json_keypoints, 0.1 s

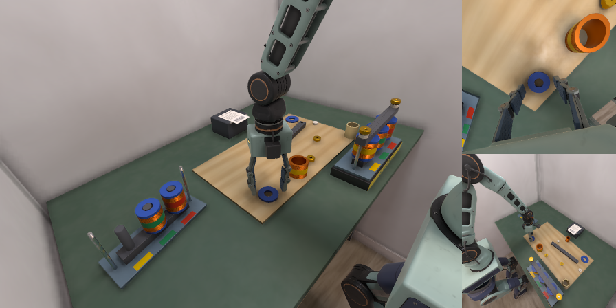R 414 30 847, 0 0 -100, -61 -79 0, 72. Base. Camera 130 384 1276, 64 -52 -57, -68 -73 -9
{"arm": {"points": [414.3, 30.4, 966.7, 442.1, 66.8, 846.7, 386.3, -5.9, 846.7]}, "base": [0.0, 0.0, 0.000]}

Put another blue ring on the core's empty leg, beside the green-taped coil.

{"arm": {"points": [414.2, 30.4, 954.7, 442.4, 67.0, 834.7, 386.0, -6.1, 834.6]}, "base": [-0.1, -0.1, 0.000]}
